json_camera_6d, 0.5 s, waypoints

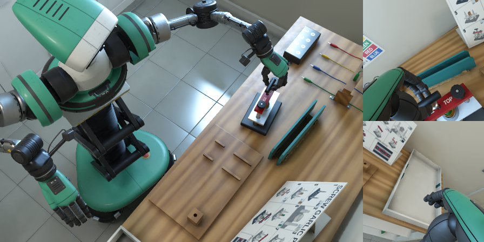R -301 226 1095, 2 50 86, 65 65 -39, 96, tips 15 -12 123, 21 106 124, 4 106 125, -13 107 122, -28 104 102. L 321 -129 1383, 2 51 86, -85 -44 28, 11, tips 15 -32 124, 24 -58 125, 6 -58 125, -10 -43 56, -22 -42 51. Base. Camera 2223, -2 -50 -86
{"right": {"position": [-0.301, 0.226, 1.095], "rotation": [0.759, -0.568, 0.318, 0.651, 0.651, -0.392], "gripper": 0.096, "thumb": [0.015, -0.012, 0.123], "index": [0.021, 0.106, 0.124], "middle": [0.004, 0.106, 0.125], "ring": [-0.013, 0.107, 0.122], "little": [-0.028, 0.104, 0.102]}, "left": {"position": [0.321, -0.129, 1.383], "rotation": [-0.522, 0.738, -0.428, -0.853, -0.438, 0.284], "gripper": 0.011, "thumb": [0.015, -0.032, 0.124], "index": [0.024, -0.058, 0.125], "middle": [0.006, -0.058, 0.125], "ring": [-0.010, -0.043, 0.056], "little": [-0.022, -0.042, 0.051]}, "base": [0.000, 0.000, 0.000]}

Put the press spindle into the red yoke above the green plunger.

{"right": {"position": [-0.301, 0.227, 1.095], "rotation": [0.759, -0.568, 0.318, 0.651, 0.651, -0.392], "gripper": 0.096, "thumb": [0.015, -0.012, 0.123], "index": [0.021, 0.106, 0.124], "middle": [0.004, 0.106, 0.125], "ring": [-0.013, 0.107, 0.122], "little": [-0.028, 0.104, 0.102]}, "left": {"position": [0.321, -0.124, 1.393], "rotation": [-0.521, 0.738, -0.429, -0.853, -0.438, 0.283], "gripper": 0.000, "thumb": [0.017, -0.052, 0.117], "index": [0.022, -0.048, 0.121], "middle": [0.006, -0.048, 0.120], "ring": [-0.010, -0.043, 0.056], "little": [-0.021, -0.042, 0.051]}, "base": [0.000, 0.000, 0.000]}
